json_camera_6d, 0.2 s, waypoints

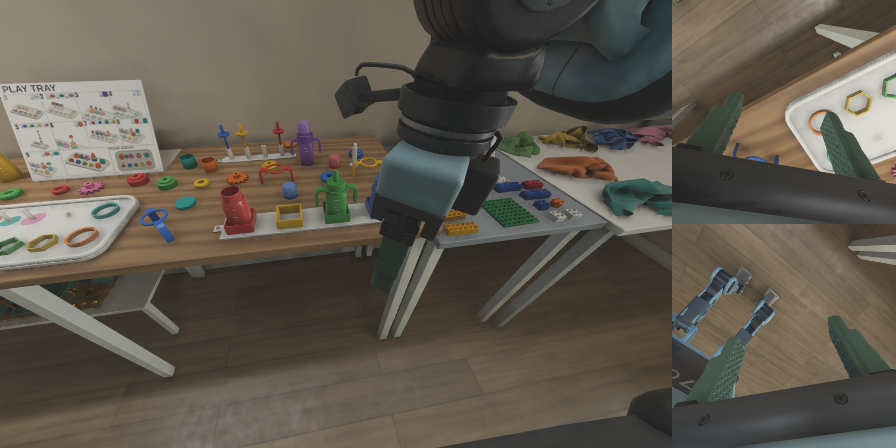R 68 28 243, -6 75 66, 50 -55 67, 80. L -600 -1 334, 0 73 69, -83 -38 40, 74. Base. Head -7 43. Camera 1285, 0 -73 -68
{"right": {"position": [0.068, 0.028, 0.243], "rotation": [-0.865, -0.370, 0.339, 0.498, -0.548, 0.672], "gripper": 0.080}, "left": {"position": [-0.600, -0.001, 0.334], "rotation": [-0.553, 0.571, -0.607, -0.833, -0.381, 0.400], "gripper": 0.074}, "base": [0.000, 0.000, 0.000], "head": [-0.122, 0.752]}

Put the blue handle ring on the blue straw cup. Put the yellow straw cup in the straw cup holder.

{"right": {"position": [0.067, 0.029, 0.241], "rotation": [-0.866, -0.352, 0.355, 0.500, -0.581, 0.642], "gripper": 0.080}, "left": {"position": [-0.600, -0.001, 0.334], "rotation": [-0.553, 0.571, -0.606, -0.833, -0.381, 0.400], "gripper": 0.074}, "base": [0.000, 0.000, 0.000], "head": [-0.122, 0.753]}
